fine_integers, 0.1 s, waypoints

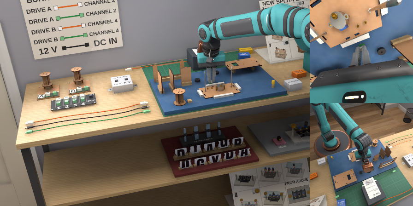R 590 438 36, 7 2 -100, -18 98 0, 6. Camera -995 382 808, 86 17 -48, 15 -99 -8
59040,43768,3566,-2787,30574,176,638

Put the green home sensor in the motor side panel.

59035,43784,4609,-2845,30600,179,0
